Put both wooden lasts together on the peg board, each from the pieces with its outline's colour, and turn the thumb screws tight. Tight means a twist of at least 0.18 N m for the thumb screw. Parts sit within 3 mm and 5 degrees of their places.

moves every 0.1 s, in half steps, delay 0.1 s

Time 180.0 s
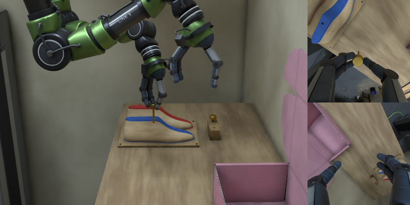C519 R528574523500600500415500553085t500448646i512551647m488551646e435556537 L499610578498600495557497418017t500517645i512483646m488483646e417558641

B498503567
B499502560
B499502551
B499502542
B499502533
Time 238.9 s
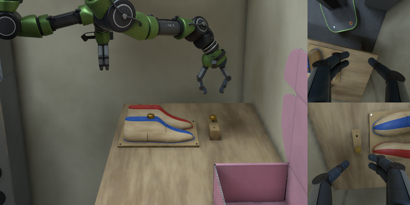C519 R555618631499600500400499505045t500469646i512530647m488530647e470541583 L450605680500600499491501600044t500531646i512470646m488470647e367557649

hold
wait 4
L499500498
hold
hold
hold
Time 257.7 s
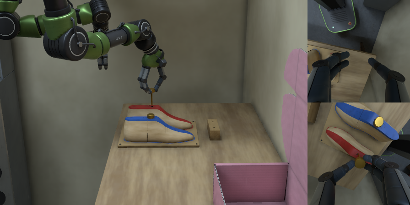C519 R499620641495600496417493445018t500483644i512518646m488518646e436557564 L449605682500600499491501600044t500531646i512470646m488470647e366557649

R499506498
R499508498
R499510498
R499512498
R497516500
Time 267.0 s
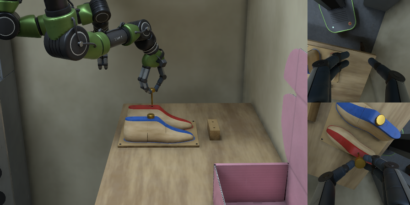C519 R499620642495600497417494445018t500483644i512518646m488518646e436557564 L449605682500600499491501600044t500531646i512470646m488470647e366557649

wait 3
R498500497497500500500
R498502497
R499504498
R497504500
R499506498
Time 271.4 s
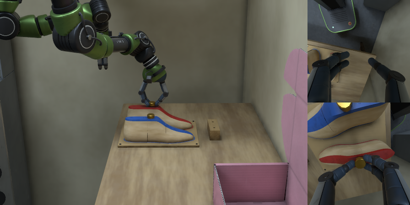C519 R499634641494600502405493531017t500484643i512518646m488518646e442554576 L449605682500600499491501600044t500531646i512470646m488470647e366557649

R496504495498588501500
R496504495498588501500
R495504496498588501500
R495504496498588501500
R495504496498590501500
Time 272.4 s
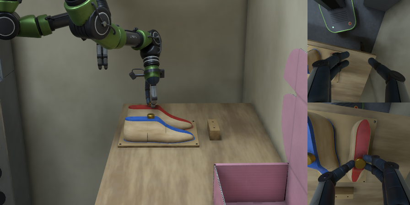C519 R498634641499600507492493599017t500484643i512518646m488518646e452547588 L449605681500600499491501600044t500531646i512470646m488470647e366557649

R494502499500588500500
R494502499500588500500
R496502501500588503500
R496502501500590503500
R496502501501590502500
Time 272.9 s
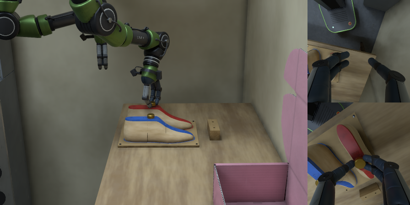C519 R497634641504600506556493583017t500484643i512518645m488518646e457544589 L449604681500600499491501600044t500531646i512470646m488470647e366557649

R496502501500588500500
R496502501500588500500
R497502502501588502500
R498498501500486500500
Rt500514495i500484495m500493498
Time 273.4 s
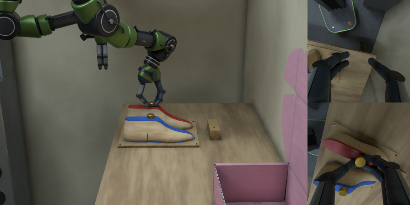C519 R497634640506600501593494537016t500483643i512521646m488512644e457545586 L449604681500600499491501600044t500531646i512470646m488470647e366557649

Rt500514495m500497499
hold
hold
R497498500500502500500
R497498500500502500500
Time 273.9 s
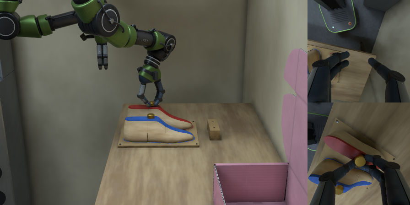C519 R498634641506600502582494557014t500485643i512521646m488511644e457545587 L449605682500600499491501600044t500531646i512470646m488470647e366557649

Ri500483494
hold
R497498500
hold
hold
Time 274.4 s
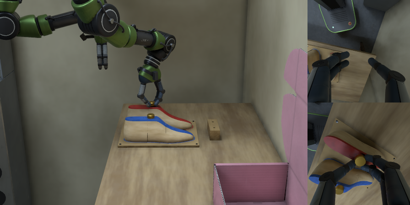C519 R498633641506600502583494556014t500485643i512522646m488511644e457545587 L449604682500600499491501600044t500531646i512470646m488470647e366557649

hold
R497500502t500511496i500484495m500498500
R495500504503498500500t500505498i500493498m500499500
Rt500499500i500501500m500501500
Rt500498500i500502500m500502500
R496494505t500497500i500503500m500503500
R496488508t500496500i500503500m500504500
R497484510t500492501i500505500m500511501
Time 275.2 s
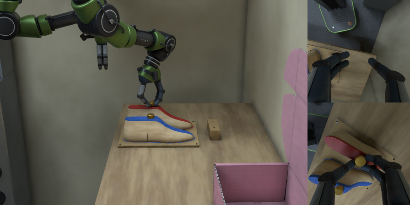C519 R497633641506600503582493556020t500482644i512525647m488513644e457545587 L449604681500600499491501600044t500531646i512470646m488470647e366557649

R497482510500492500500t500492501i500503500m500513501
R498486507499456498500i500501500m500513502
R500490503500412497500t500496501i500499500m500506501
R500494500500380497500m500501501
R499496498500366497500
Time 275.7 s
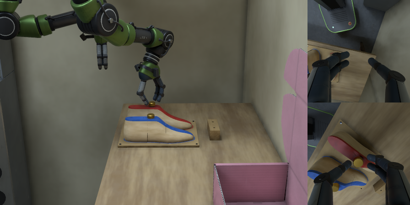C519 R497631643506600505569493572037t500474645i512528647m488528646e456545589 L449604682500600499491501600044t500531646i512470646m488470647e366557649

R498496497498362497500
R498498497496362495500
R496498495496360495500
R498498497496360495500
R498498497496360495500
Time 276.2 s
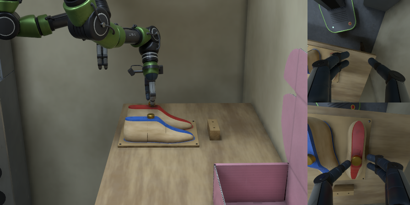C519 R497631643501600508481492598037t500473645i512527647m488527647e449548586 L449605682500600499491501600044t500531646i512470646m488470647e366557649

R499498496496360495500
R499498496497360492500
R498498497497360492500
R498498497497360492500
R498500497495362494500
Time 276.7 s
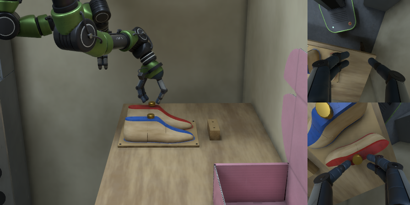C519 R498630642497600504404496528037t500473645i512527647m488527647e439555572 L449605682500600499491501600044t500531646i512470646m488470647e366557649

R499502498497364492500
R500506500498370494500
R502508499499404496500
R502510499
R502510499
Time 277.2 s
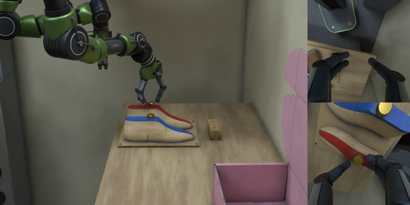C519 R498631642499600498414498449037t500473645i512527647m488527647e435557564 L449604681500600499491501600044t500531646i512470646m488470647e366557649

R499506498502494499500
hold
hold
hold
Rt500507500i500492500m500492500
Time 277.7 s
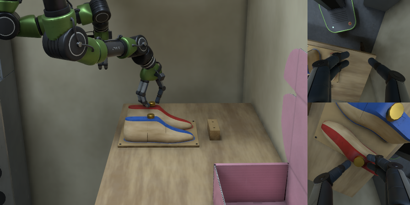C519 R498633642500600499419499441037t500473645i512527647m488527647e435557563 L449605682500600499491501600044t500531646i512470646m488470647e366557649

R499498496t500511500i500488500m500488500
Rt500511500i500488500m500488500
Rt500504499i500496499m500496499
Rt500508496i500494497m500495497
R498500497500504500500t500515493i500489495m500491495
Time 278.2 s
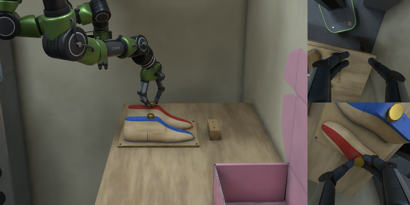C519 R498633642500600499419499441020t500480645i512518647m488517646e435557563 L449605682500600499491501600044t500531646i512470646m488470647e366557649

R499498498500528500500t500516493i500488495m500490496
R499498498500556500500t500516494i500487496m500490497
R499498498500576500500
R497498500500586500500
R497498500499590498500i500487495m500491497
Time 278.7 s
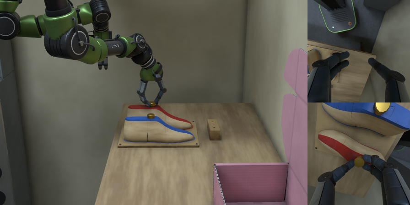C519 R498633642499600499406499467017t500482644i512517646m488515646e436557565 L449604681500600499491501600044t500531646i512470646m488470647e366557649

R497498500499590498500
R497498500499590498500
R496498498499590498500
R496498498499590498500
R496498498500590500500
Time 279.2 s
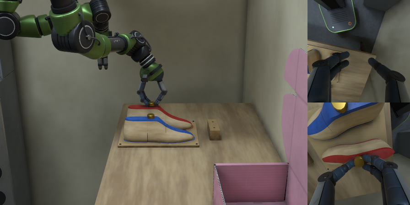C519 R498633642499600500404499530017t500482644i512517646m488515646e439555574 L449605682500600499491501600044t500531646i512470646m488470647e366557649

R496498498500590500500
R496498498498590501500
R496498498498592501500
R497498500498592501500
R497498500498590501500
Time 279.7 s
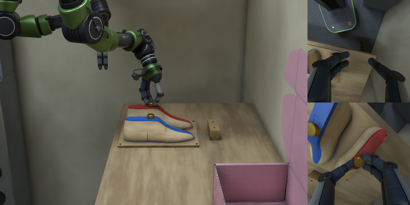C519 R498633642500600501441499581017t500482644i512517646m488515645e446550584 L449605681500600499491501600044t500531646i512470646m488470647e366557649

R496498501498590501500
R494498499500590503500
R494498499501590502500
R494500499501590502500
R496500501501590502500
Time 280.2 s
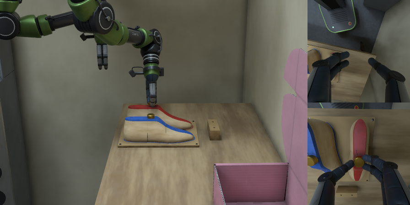C519 R498633642500600501500499600017t500482644i512517646m488515645e453544592 L449605682500600499491501600044t500531646i512470646m488470647e366557649

R496498501501590502500
R496498501500590503500
R496500501501590502500
R496500501501590502500
R497500500501590502500
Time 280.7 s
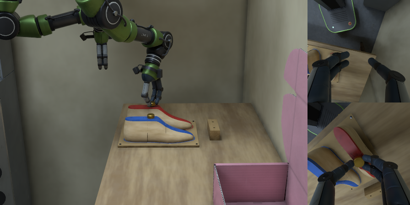C519 R498633642501600500560499580017t500482644i512517646m488515645e460540594 L449605681500600499491501600044t500531646i512470646m488470647e366557649

R498500501502592503500
R498500501504592502500
R498500501503592500500
R498500501503590500500
R498500501503590500500
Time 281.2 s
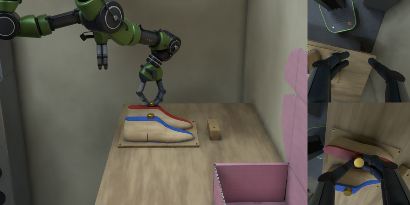C519 R497633642501600500596499529017t500482644i512517646m488515645e461543589 L449604681500600499491501600044t500531646i512470646m488470647e366557649

R498500501503590500500
R498500501503590500500
R501500502503592500500
R501500502503592500500
R501500502503592500500m500493498
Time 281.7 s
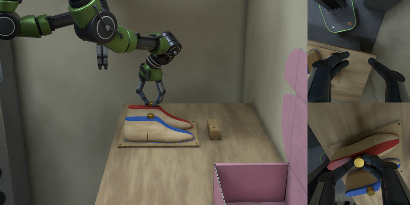C519 R497633642501600499594499466017t500482644i512517646m488515645e456549580 L449604681500600499491501600044t500531646i512470646m488470647e366557649

R501500502503590500500
R501500502502590499500
R501500502503590498500
R501500502503592498500
R500500500503592498500
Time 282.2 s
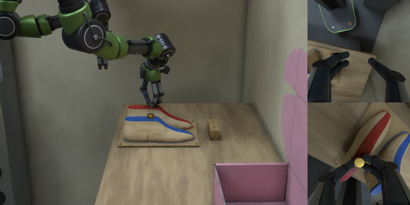C519 R498633642501600498556498417017t500482644i512517646m488515646e448554571 L449604682500600499491501600044t500531646i512470646m488470647e366557649

R500500500502590499500
R500500500502586499500
R500498500503562498500
hold
hold
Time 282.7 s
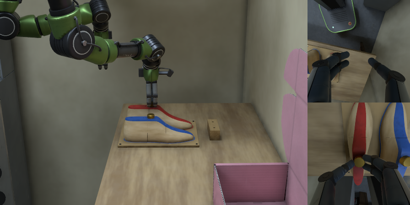C519 R498633643500600499501499400017t500482644i512517646m488515646e439557564 L449605682500600499491501600044t500531646i512470646m488470647e366557649

hold
hold
R499500498500500500500
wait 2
Rt500508498i500493498m500496499
Rt500499500i500499500m500499500
Rt500499500i500501500m500502500
Rt500497500i500503500m500503500
Rt500497500i500504500m500504500
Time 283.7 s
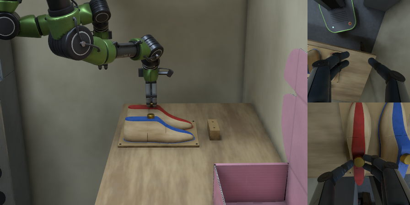C519 R498633642501600499500499400020t500480645i512519646m488516646e439557564 L449604681500600499491501600044t500531646i512470646m488470647e366557649

Rt500493500i500507500m500509500
Rm500508500
R499498498
hold
R499498498
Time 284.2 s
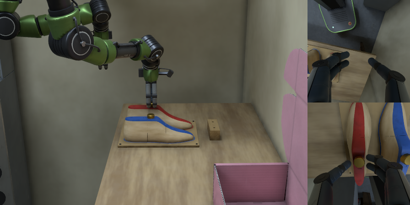C519 R498633642501600499500499400036t500473645i512526646m488526646e439557564 L449604682500600499491501600044t500531646i512470646m488470647e366557649

R499496498
R499490498
R499486498500476500500
R499486498500432500500
R499488498500392500500
R500492500500368500500
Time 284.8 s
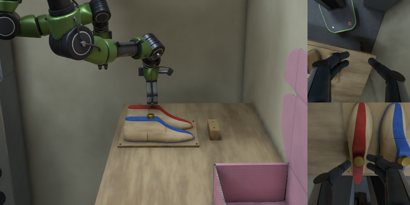C519 R498632642501600499512499401036t500473645i512526646m488526646e440557565 L449604681500600499491501600044t500531646i512470646m488470647e366557649

R498494501501358502500
R498496501500354503500
R497496500500354503500
R497496500500354503500
R497496500500354503500
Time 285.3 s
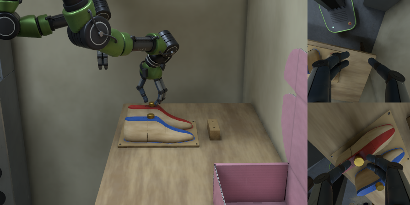C519 R498631643502600500589498454036t500473645i512526646m488526646e453551576 L449605682500600499491501600044t500531646i512470646m488470647e366557649

R497496500497354502500
R496498498497354502500
R496498498497356502500
R496498498498356501500
R496496498497354500500
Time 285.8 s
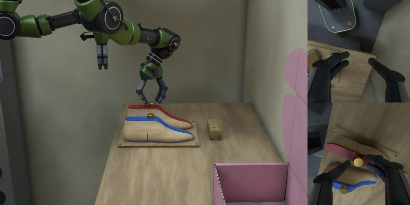C519 R498631643500600502579498561036t500473645i512526646m488526646e460542592 L449605682500600499491501600044t500531646i512470646m488470647e366557649

R496496498497354500500
R498496497497354500500
R498498497499354498500
R498498497499354498500
R498498497499354498500
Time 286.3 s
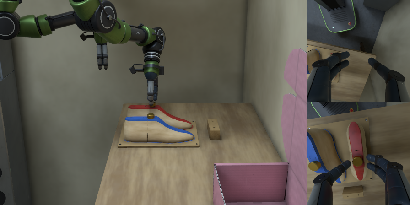C519 R497631642498600502499498600036t500473645i512526646m488526646e454544592 L449605682500600499491501600044t500531646i512470646m488470647e366557649

R499498496499354496500
R499498496500354497500
R499498496500354497500
R498498497500354497500
R498500497500354497500
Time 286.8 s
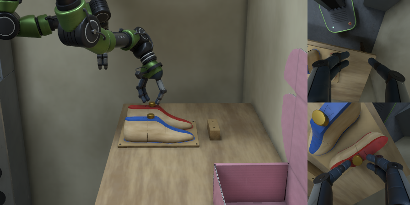C519 R498631642497600499409498541036t500473645i512526646m488526646e440554576 L449605682500600499491501600044t500531646i512470646m488470647e366557649

R498500497503358498500
R500502497503366498500
R502504499504382499500
R502508499505420496500
R501510502
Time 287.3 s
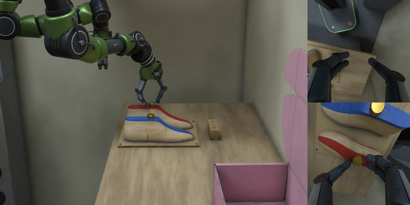C519 R498632642499600497413498451036t500473645i512526646m488526646e435557564 L449604681500600499491501600044t500531646i512470646m488470647e366557649

R499508498503484498500
hold
hold
R499500498
hold
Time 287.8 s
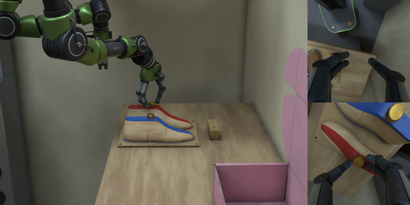C519 R498633642500600499419500441036t500473645i512526646m488526646e435557563 L449605682500600499491501600044t500531646i512470646m488470647e366557649

Ri500499500
Rt500508500i500491500m500492500
R500498500t500511500i500488500m500489500
Rt500511500i500489500m500489500
Rt500501500i500499500m500500499
R499498498500518500500t500505498i500496498m500499499
R499500498500546500500t500511495i500491496m500494497
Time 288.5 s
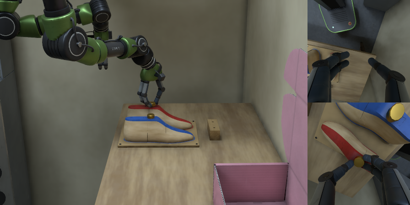C519 R499633642500600499419500441020t500480646i512518647m488517646e435557563 L449605682500600499491501600044t500531646i512470646m488470647e366557649

R499500498500570500500t500514493i500489495m500491496
R499498498500584500500t500513494m500492497
R499498498500588500500t500515494i500487495m500491497
R499496498500590500500t500515495i500487496m500491498
R499496498499590498500
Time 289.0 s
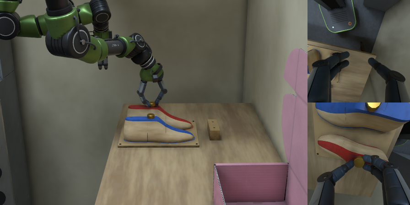C519 R498633642499600499401499487018t500482644i512517646m488515645e438556570 L449605682500600499491501600044t500531646i512470646m488470647e366557649

R497496500499590498500
R497498500499590498500t500513495i500488496m500493497
R497498500500590500500t500515494i500488495m500492497
R497498500500590500500
R497498500500590500500
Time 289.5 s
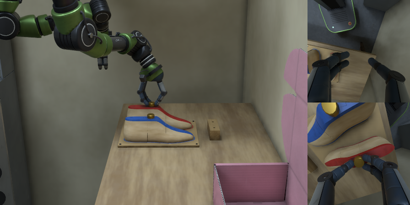C519 R498633641499600500410499543017t500481644i512517646m488515645e441553578 L449604681500600499491501600044t500531646i512470646m488470647e366557649

R497498500500590500500i500488496
R497498500498590501500
R497498500498590501500
R497498500498590501500
R497498500500590500500
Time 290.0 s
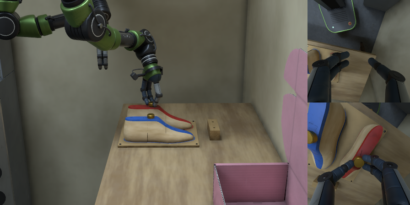C519 R498633641500600501453499588017t500481644i512517646m488515645e448548588 L449605681500600499491501600044t500531646i512470646m488470647e366557649

R497500500501590502500
R497500500501590502500
R497498500501590502500
R497498500501590502500
R498500501501590502500
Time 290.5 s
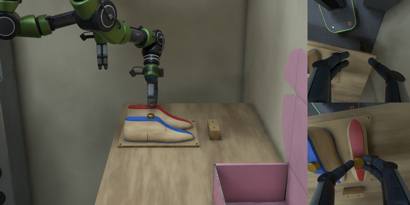C519 R498633642500600501515499599017t500482644i512517646m488515645e456542594 L449604681500600499491501600044t500531646i512470646m488470647e366557649

R498500501501590502500
R498500501501590502500
R498498501501590502500
R498498501501590502500
R500500500501590502500
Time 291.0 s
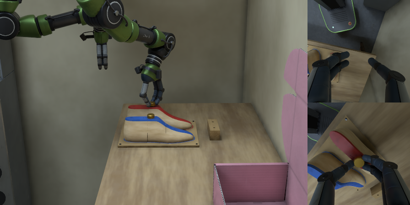C519 R497633642500600500575499566017t500481644i512517646m488515645e461540593 L449604681500600499491501600044t500531646i512470646m488470647e366557649

R500500500503590500500
R500500500502590499500
R500500500502590499500
R501500502503590500500
R501500502503590500500
